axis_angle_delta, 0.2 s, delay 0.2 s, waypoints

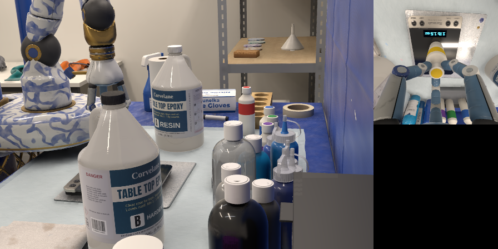R 334 -223 178, 0 -1 -100, 51 86 0, 22, tips 0 -17 146, 17 10 146, -17 10 145. Base. Camera 758 -1303 503, -20 94 -29, 98 19 -5

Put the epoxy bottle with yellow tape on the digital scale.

position: 0.0 0.0 -0.1; rotation: 0.95 0.09 0.29 0.3; gripper: 2.2; thumb: 0.0 -0.1 0.0; index: 0.1 0.0 0.0; middle: -0.1 0.0 0.0
base: 0.0 0.0 0.0
